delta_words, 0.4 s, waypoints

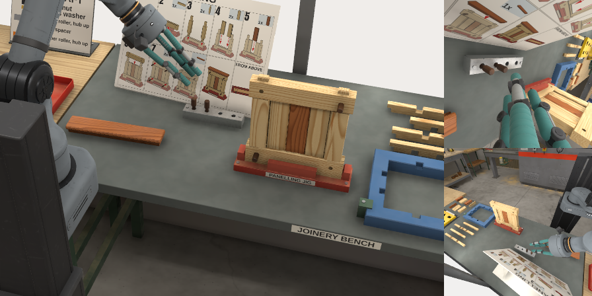R -55 979 1458, 68 72 -15, 59 -42 69, 29. Base. Camera 1914, 2 64 77, 100 -3 0

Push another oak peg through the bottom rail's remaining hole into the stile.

R left 5 down 46 away 6 tipnear 5 ccw 2 B500500500
